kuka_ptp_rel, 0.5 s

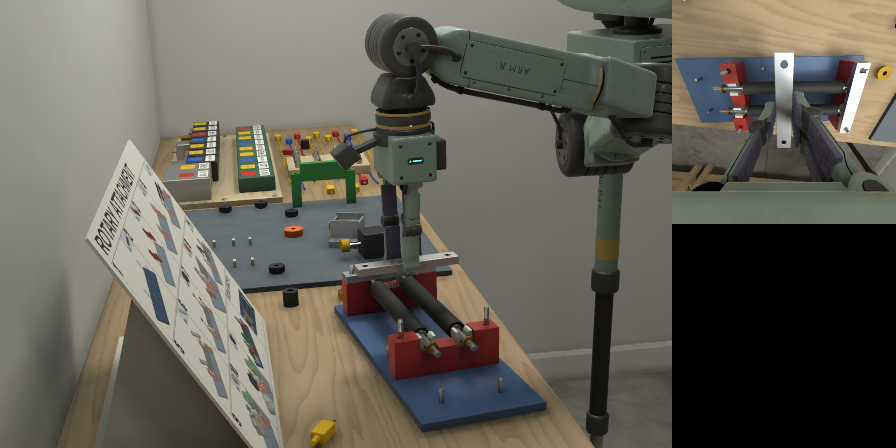R joints -75 109 79 73 74 105 1, 691 343 129, 0 0 -100, -5 -100 0, 19. Torso joints 591. Base. Camera 1058 1336 483, -26 -92 -29, -96 29 -5

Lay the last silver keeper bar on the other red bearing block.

PTP_REL {A1 0.37, A2 -1.15, A3 2.45, A4 -10.91, A5 3.22, A6 0.07, A7 10.63}
GRIP(11.5)
